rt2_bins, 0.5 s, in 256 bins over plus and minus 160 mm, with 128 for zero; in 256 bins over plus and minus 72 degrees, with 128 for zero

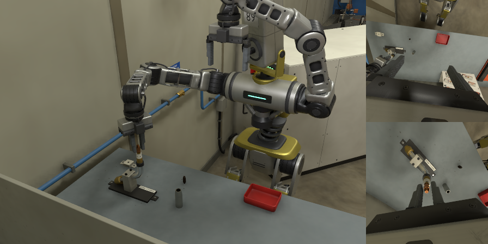R 518 -274 219, 0 0 -100, -91 40 0, 22. L 341 -16 517, 0 0 -100, 0 100 0, 110. Base. Camera 1211 432 821, -72 -52 -46, -57 82 -4

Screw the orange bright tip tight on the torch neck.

0 128 128 128 128 128 214 205 128 128 128 128 128 128 0 128 128 128
